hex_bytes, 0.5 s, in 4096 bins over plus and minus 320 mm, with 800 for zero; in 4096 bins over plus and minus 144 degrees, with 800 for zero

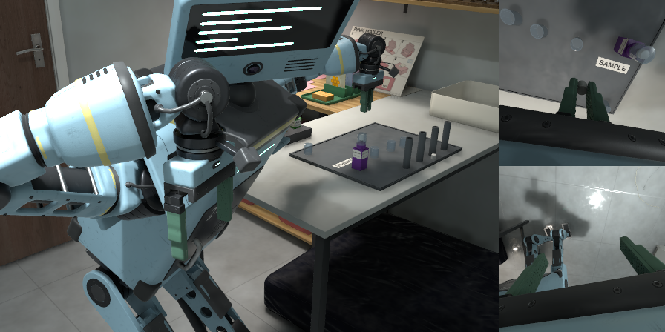R -65 397 690, 0 100 0, -46 0 -89, 110. L 390 554 1782, 0 100 0, -71 0 -70, 15. Base. Camera 736, 0 40 92, 100 0 0

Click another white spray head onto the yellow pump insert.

8008008008008008000007D08137FC800800800EE1800800800
